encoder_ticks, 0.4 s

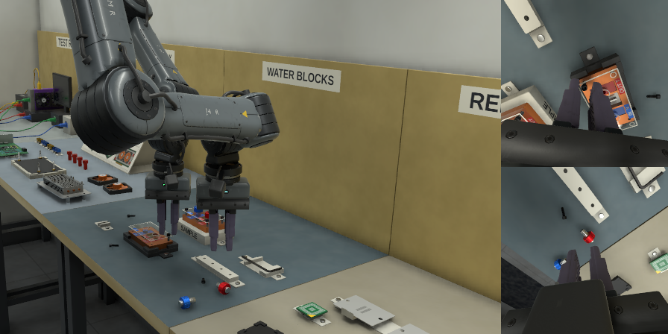R joints -7 29 -12 101 -84 -64 41, 292 -270 101, 0 0 -100, 86 -51 0, 18. L joints 62 -6 -126 73 -52 -18 -134, 309 -39 54, 0 0 -100, -81 58 0, 16. Torso joints 646. Base. Camera -278 -1084 505, 59 76 -25, 79 -61 3
1964,2373,1910,3200,1094,1321,2513,18,2751,1981,616,2878,1461,1841,525,16,646,0,0,2048

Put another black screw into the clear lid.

1989,2363,1816,3173,1185,1304,2501,18,2761,2119,691,3047,1403,1752,790,16,646,0,0,2048
